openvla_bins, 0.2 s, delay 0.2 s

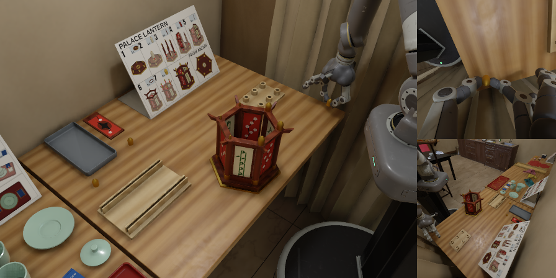R 461 -149 1459, -4 69 72, -52 -63 57, 14, tips 0 -21 175, 30 107 170, 0 16 177, -30 108 169. Base. Camera 969, 2 -72 -69

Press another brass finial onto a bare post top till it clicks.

115 108 94 127 128 129 0 128 128 128 128 126 128 128 128 128 128 124 130 128 128 128
